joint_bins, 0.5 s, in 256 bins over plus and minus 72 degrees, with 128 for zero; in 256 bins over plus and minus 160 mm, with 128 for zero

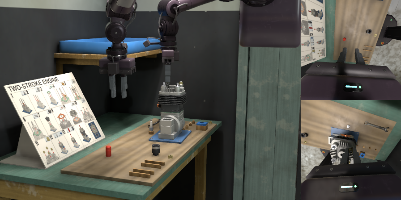R joints 101 51 -114 102 -73 3 122, 472 -257 240, 0 0 -100, 32 -95 0, 12. L joints 102 28 -120 90 -60 13 -114, 521 118 233, 1 -11 -99, -100 -5 0, 26. Torso joints 858. Base. Camera -92 1473 475, 34 -92 -17, -94 -35 0

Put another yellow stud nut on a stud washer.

126 129 131 128 126 127 177 63 128 128 128 128 128 128 128 61 128 128 128 128
